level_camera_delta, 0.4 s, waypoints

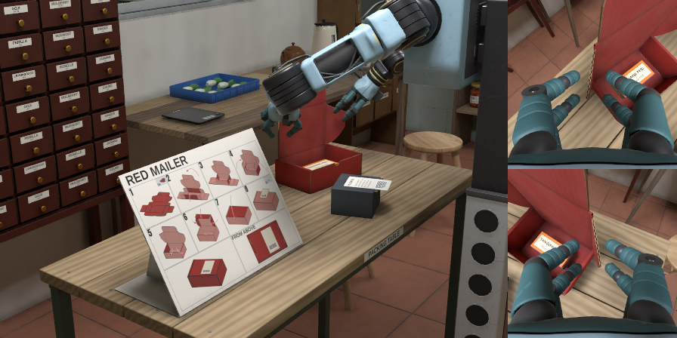R 260 560 2124, -65 74 16, 23 0 97, 32, tips 18 -24 131, 19 24 131, -19 26 131, -19 -23 131. L 67 561 1952, -6 74 66, 100 0 9, 31, tips 18 24 131, 19 -24 131, -19 -26 131, -19 23 131. Base. Camera 739, 0 33 94, 100 1 0

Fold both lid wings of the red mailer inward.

R522488527500463507501t500499500i500501500m500499500r500498500 L468487481507537498501t500500499i500499500m500501500r500502500 B500500500
